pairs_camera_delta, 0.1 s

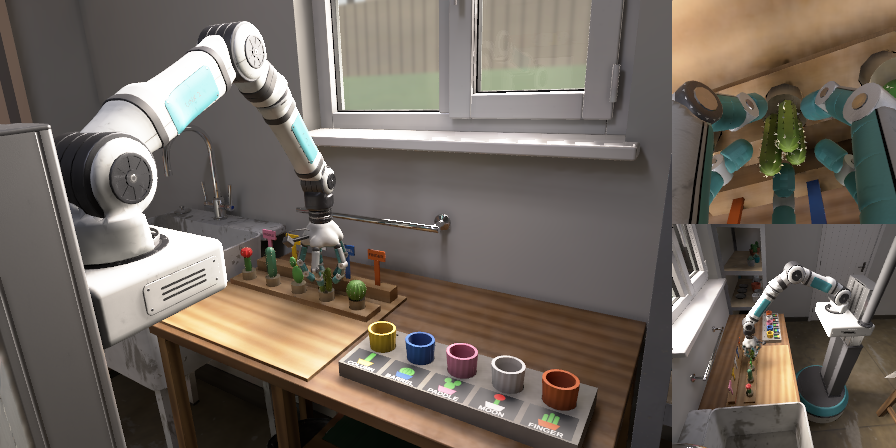R -28 133 1300, 7 95 30, 33 -31 89, 50, tips 0 -33 147, 31 -10 147, 19 27 147, -20 27 146, -31 -10 147. Base. Camera 1383, -7 -95 -31

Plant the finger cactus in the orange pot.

position x=+0 y=+2 z=+1 rotation rx=+0.1 ry=+0.0 rz=+0.0 grip=+1 thumb thumb_x=+0 thumb_y=+0 thumb_z=+0 index index_x=-1 index_y=+0 index_z=-1 middle middle_x=+0 middle_y=+0 middle_z=+0 ring ring_x=+0 ring_y=+0 ring_z=-1 little little_x=+0 little_y=+0 little_z=+0
